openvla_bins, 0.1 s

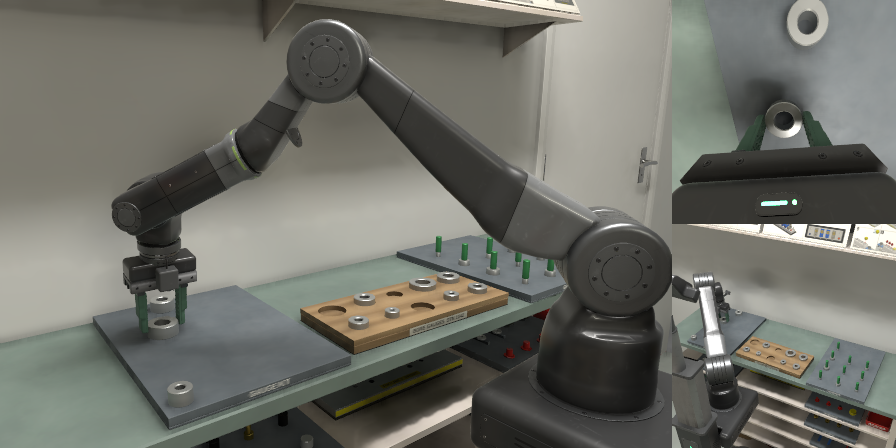R -304 168 943, -7 94 34, 82 -14 56, 53. Base. Camera 420, 0 -97 -23

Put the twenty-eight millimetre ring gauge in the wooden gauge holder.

128 124 127 128 128 128 92 128 128 128
